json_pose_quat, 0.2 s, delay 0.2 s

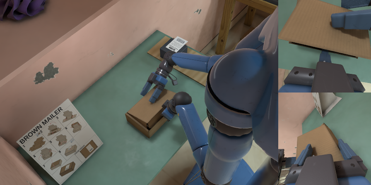R 527 -5 100, 6 87 -50, 82 -33 -47, 90. L 398 28 85, 39 -3 -92, -6 -100 1, 0. Base. Camera 23 555 1195, 41 -41 -81, -80 -60 -10
{"right": {"position": [0.527, -0.005, 0.100], "rotation": [0.431, -0.773, -0.387, -0.257], "gripper": 0.090}, "left": {"position": [0.398, 0.028, 0.085], "rotation": [0.009, 0.980, -0.028, 0.197], "gripper": 0.000}, "base": [0.000, 0.000, 0.000]}

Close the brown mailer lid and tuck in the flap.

{"right": {"position": [0.524, -0.003, 0.090], "rotation": [0.405, -0.754, -0.426, -0.293]}, "left": {"position": [0.392, 0.028, 0.090], "rotation": [0.009, 0.980, -0.027, 0.199]}}
